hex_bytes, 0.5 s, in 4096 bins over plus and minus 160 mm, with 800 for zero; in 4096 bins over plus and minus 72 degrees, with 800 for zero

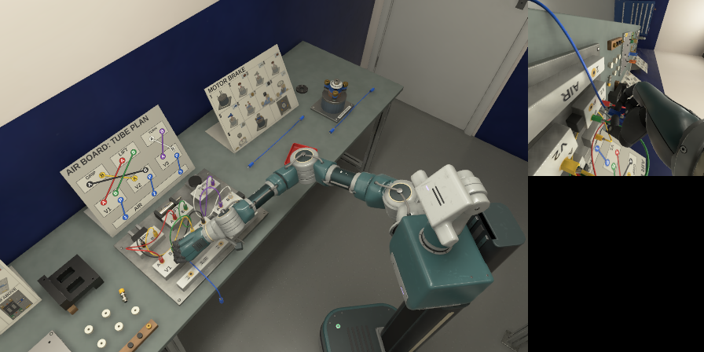R -284 1184 622, -73 58 37, -45 0 -89, 1, tips 18 34 106, 19 56 108, 7 45 63, -10 43 56, -22 42 51. Base. Camera 2100, 0 79 62, 100 0 0

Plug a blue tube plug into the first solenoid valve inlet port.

8067F98218037F07FAFF37F578F83F7F085B841800800800800800800800800800800800800
